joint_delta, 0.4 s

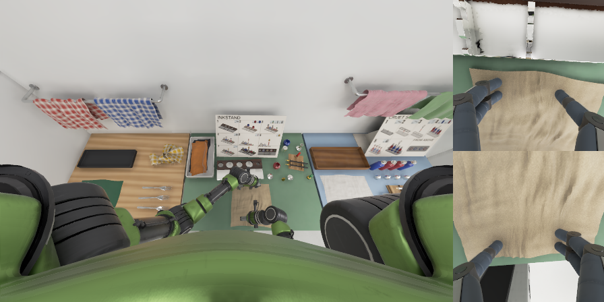R joints -6 -44 110 43 -68 79, 144 -144 23, 0 0 -100, 0 -100 0, 84, tips 0 -51 146, 12 50 147, -12 50 146. L joints -49 1 79 32 -53 125, 329 -133 24, 0 0 -100, 0 -100 0, 85, tips 0 52 145, 12 -50 146, -12 -50 146. Torso joints 773. Base. Head 0 63. Camera 94 -1 959, 46 0 -89, 0 -100 0

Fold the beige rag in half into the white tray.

R498505486503508494501t500500500i500500500m500500500 L500503486505510492501t500500501i500500500m500500500
